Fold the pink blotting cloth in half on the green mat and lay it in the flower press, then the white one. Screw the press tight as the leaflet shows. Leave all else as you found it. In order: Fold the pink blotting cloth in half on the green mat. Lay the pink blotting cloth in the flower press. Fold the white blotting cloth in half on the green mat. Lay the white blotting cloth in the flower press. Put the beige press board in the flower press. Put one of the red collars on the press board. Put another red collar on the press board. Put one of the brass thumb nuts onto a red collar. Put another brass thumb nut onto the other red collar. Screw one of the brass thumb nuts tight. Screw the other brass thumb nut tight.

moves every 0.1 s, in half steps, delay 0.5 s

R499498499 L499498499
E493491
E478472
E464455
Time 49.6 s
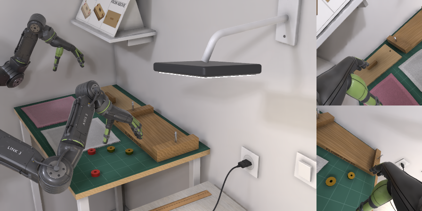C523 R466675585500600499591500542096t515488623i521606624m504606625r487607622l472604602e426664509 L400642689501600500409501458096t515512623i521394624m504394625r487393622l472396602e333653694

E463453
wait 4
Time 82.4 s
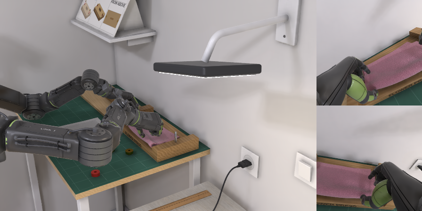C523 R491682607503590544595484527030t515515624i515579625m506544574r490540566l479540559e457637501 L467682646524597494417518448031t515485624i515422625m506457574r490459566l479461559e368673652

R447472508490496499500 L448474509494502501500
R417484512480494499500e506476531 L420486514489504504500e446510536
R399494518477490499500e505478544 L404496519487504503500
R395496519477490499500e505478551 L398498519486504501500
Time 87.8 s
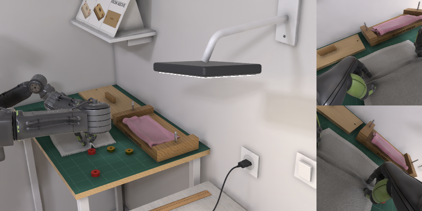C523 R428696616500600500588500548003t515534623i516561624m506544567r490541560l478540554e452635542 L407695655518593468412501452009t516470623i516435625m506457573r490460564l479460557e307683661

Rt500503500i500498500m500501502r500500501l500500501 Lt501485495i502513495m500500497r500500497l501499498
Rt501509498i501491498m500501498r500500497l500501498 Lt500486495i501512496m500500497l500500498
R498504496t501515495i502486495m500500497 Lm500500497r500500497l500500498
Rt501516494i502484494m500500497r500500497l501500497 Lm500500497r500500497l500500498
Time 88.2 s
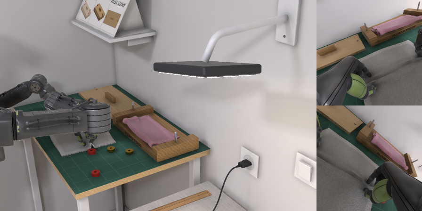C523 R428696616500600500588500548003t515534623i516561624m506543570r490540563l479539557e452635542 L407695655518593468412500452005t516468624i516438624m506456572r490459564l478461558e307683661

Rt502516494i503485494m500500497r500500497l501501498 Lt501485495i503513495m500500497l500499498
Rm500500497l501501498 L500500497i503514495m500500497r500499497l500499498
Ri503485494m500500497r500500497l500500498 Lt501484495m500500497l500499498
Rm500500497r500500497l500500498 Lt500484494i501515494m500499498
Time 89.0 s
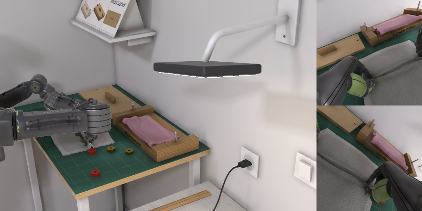C523 R428696615501600500588499548000t516539622i517557624m507544568r490540561l479541555e452635542 L407695655518593468412500452000t517462623i518443624m507456565r491459557l478459552e307683661

Rr499501499l500501499 Lt501483493
Rt502516494m500501499 Lt501482493i503517493
Rr500502499
R501502496 L501500498
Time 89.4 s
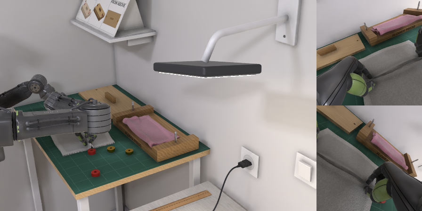C523 R428696615500600500588499548000t516539622i517557624m507544565r491540558l479541552e452635542 L407695655518593468412500452000t516461623i516443624m507455563r490458556l478458551e307683661

R506486499501500498500 L506482499500500497500
R512464502503500497500 L513460503501500496500
R519434508502500494500 L522434508505502494500
R527416512505500491500i503482493 L527416512506502492500
R540412520506500489500e501446496 L539412519506500489500
R554418526507500488500t502516494e501444493 L554418526506500487500
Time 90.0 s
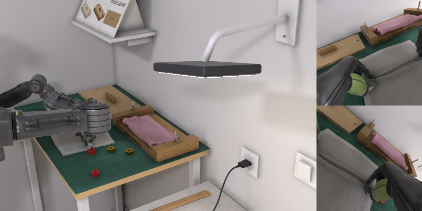C523 R428696616500600500588499548000t515539623i516557624m507545563r490543556l478542551e453635542 L407695655518593468412500452000t518461623i519444624m507455562r490457556l478458551e307683661

R567426535507500485500 L568428534507500485500
R573438537508500484500t502517493i503482492 L573436537508500484500
R566452534510500485500 L566450534508500484500
R545468522509500486500 L546470523509500486500
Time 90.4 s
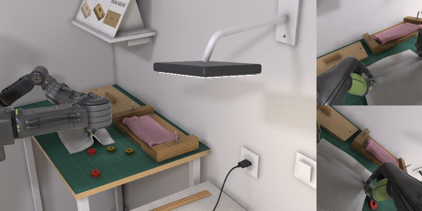C523 R434682618505600503588494548000t515539623i516557624m507545563r490543556l478542551e453626541 L412681658523593470412506452000t518461623i519443624m507455562r490457556l478458551e317678667

R500504497 L501504498
R460538477500500500500 L458536475500500500500
R442556467499500504500e501528506 L442554467497500503500i501518492
R443556468498500506500e499528507 L444556467496500505500
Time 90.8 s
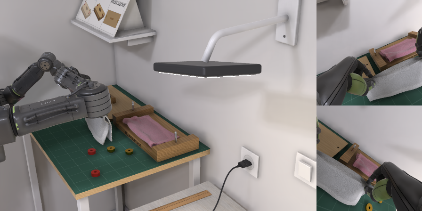C523 R447669625515599507587484547000t515540623i516557625m507545562r490543556l478542551e453620540 L425668665531591474413516453000t518461623i519443625m507455562r490457556l478458551e329675669

R452558470496500507500e498530509 L451558472496500507500
R456560471495500509500e499534507 L455560473495500509500
R459556474494500510500e498532506 L459556474494500510500
R461556475494500511500e495532509 L459556474494500511500
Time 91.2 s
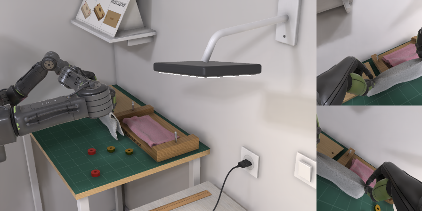C523 R447671626519598510586478547000t515540623i516557625m507545562r490543556l478542551e453622541 L425670665535591477414522453000t518461623i519443625m507455562r490457556l478458551e324678667

R465546479495500509500 L464546478495500509500
R473534483496500505500t502516494 L472534484498500506500i501517493
R482520487497500503500t501507497i502491496m500500502r500499502l500499501 L482518487t499492496i500509496m500501503r500501502l500501501
R488506493t500489501i500508500m500499507r500499504l501499502 L489506491500500503500t499510500i499492500m500503505r500502506l501501503
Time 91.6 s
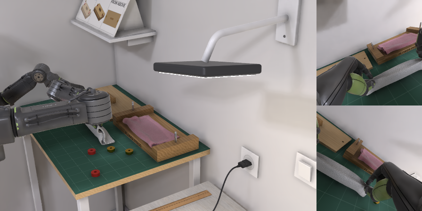C523 R438682621514599508587483547000t515540623i516557625m507545562r490543556l478542551e453627541 L416681660532591475413517453000t517461623i518443625m507455562r490457556l478458551e314681664

R492498494499500502500t500477502i499520501m500497508r500498508l501498507 L492498494t499522501i499480501m500500507r500503507l501502507
R492496494499500504500t500476501i499522501m499499508 L492496494499500504500t499524501i499478501m500500509r500501507l501502506
R492492494498500506500i499517501m499500505l500499505 L492492494496500507500
R492488494496500507500t500493500m500501504r500500502l500499502 L492486494496500507500t500507500i500494500r500499503l500501502
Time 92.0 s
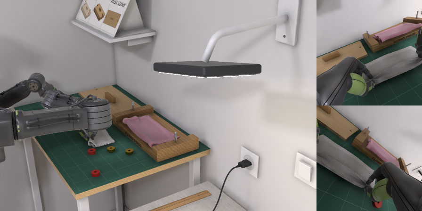C523 R430692616509600505587490548000t515540623i516557625m507545562r490543556l478542551e452633543 L408691656526592471413510452000t517461623i517443624m507455562r490457556l478458551e305683661

R494478495496500507500t500499500i500501500r500500502 L494478495496500507500i500499500r500500502l500500502
R495474493496500507500i500498500m500500501l500500501 L494474495496500507500
R497482495l500500501 L497482495
R498492496499500502500 L498492496499500502500
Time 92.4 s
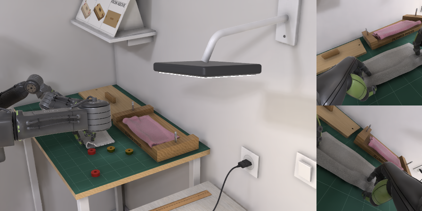C523 R428693615506600503588493548026t515518624i515576625m506543571r490541564l479540558e452634543 L406692655523593471413507452026t515481624i515424625m507457571r490460564l479461558e304682661

hold
hold
R506510492500494500500 L499510489500496500500
R513522487500488500500 L498522480500490500500
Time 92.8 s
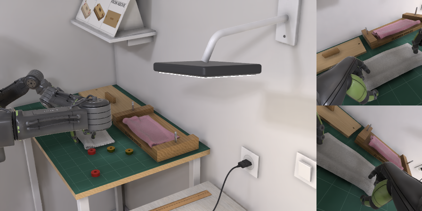C523 R426689614501600501588499548031t515515624i515579626m506543574r490540566l479539559e453632542 L404688654519593468412501452031t515485624i515421625m507457574r490460566l479461560e307680664

R512532489 L498530480500492500500
R504532493 L498530490
R498520499 L500520497
R498506499
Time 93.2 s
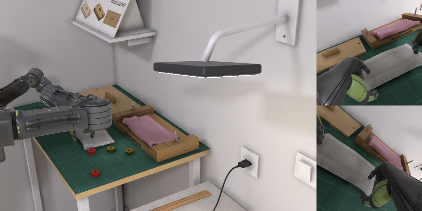C523 R426689614500600500588500548030t515515624i515578626m506543574r490540566l479539560e453632541 L404688654519593468413501451031t515485624i515421625m507457574r490460566l479461560e307681664

hold
Ri501499500 Lt500499500
Rt500506500i501494500m500500499r500500499l500500499 Lt500493500i500505500r500500499l500500499
Rt500503500i500498500m501500500r500499500l501500500 Lt500497500i500503500r499500500l501500500
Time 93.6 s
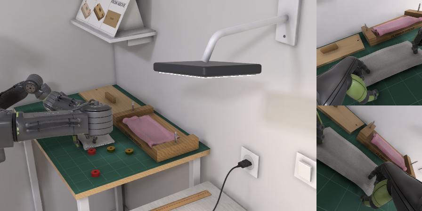C523 R428695613500600500585499552030t515515624i515578625m506543574r490541566l479539560e454636539 L404694651520593468415500448031t515485624i515421625m507457574r490460566l479461560e305684660

Rt500507499i501492499m500500499r500500499l500500499 Lt500492499i500508499m500500499r500500499l500500499
Rt500502500i500496500m500500501r500500501l500500501 Lt500498500i499504500m500500501r500500501l500500501
Rt500505500i501494500m499500500r500501500l500500499
Rt499500500i500501500m500500501r500500501l500500501 Lt500499500i500502500m500500501r500500501l501500500
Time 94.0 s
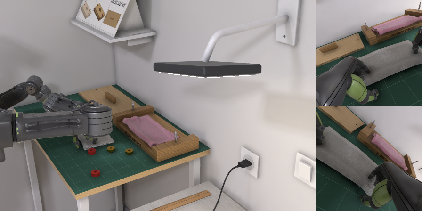C523 R428695613501600501585499552029t515516624i515578625m506543574r490540566l478539560e454636539 L404694651520593468415501448029t515484624i516422625m507457574r490460566l479461560e305684660

Rt500506499i501491499m500500499r500500499l500500499 Lt501491499i501510499m500500498r500500498l500500498
Rt501514497i502483497m500500497r500500497l501500498 L497502497t500498500i500504500m500500499r500500499l500500499
Rt502519495i503476495 Lt501491498i501512498m500500498r500500498l500500498
Rt501515496i502480495m500500497r500500497l501501497 Lt499505501i499500500m500500501r500500501l500500501
